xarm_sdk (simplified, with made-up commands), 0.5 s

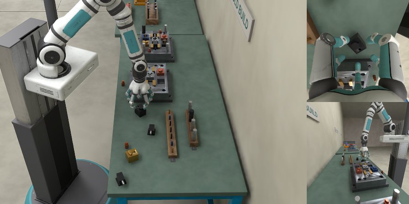R 375 248 931, 0 0 -100, -86 51 1, 77, tips 0 -47 146, 44 -14 146, 27 38 146, -27 38 146, -44 -15 147. Base. Camera 1019 -1078 2164, -30 71 -64, 92 40 1
arm.set_servo_cartesian([374.7, 248.2, 930.8, 179.7, 0.0, -120.7])
arm.set_gripper_position(415)
arm.move_thumb(0.0, -46.7, 146.2)
arm.move_index(44.0, -14.1, 146.2)
arm.move_middle(26.8, 37.8, 146.0)
arm.move_ring(-27.4, 37.8, 146.0)
arm.move_little(-44.3, -14.7, 146.9)
base.move(0.0, 0.0, 0.0)

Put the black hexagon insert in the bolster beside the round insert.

arm.set_servo_cartesian([375.1, 248.2, 916.7, 179.9, 0.1, -120.5])
arm.set_gripper_position(398)
arm.move_thumb(0.0, -44.3, 147.2)
arm.move_index(41.5, -13.6, 147.2)
arm.move_middle(25.8, 35.8, 147.0)
arm.move_ring(-26.4, 35.8, 147.0)
arm.move_little(-40.8, -13.2, 146.9)
base.move(-0.1, -0.2, 0.0)
